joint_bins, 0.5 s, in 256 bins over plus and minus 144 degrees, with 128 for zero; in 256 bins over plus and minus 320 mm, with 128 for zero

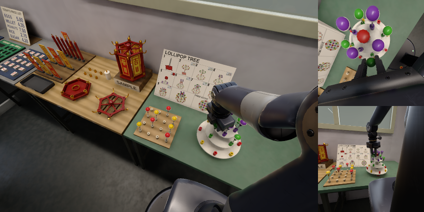R joints -22 18 109 -15 49 77, 401 93 201, 15 -16 -98, -70 -71 1, 25. Torso joints 539. Base. Camera 8 186 757, 55 26 -80, 42 -91 0

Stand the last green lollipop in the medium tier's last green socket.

128 130 129 128 126 128 44 128 128 128 128
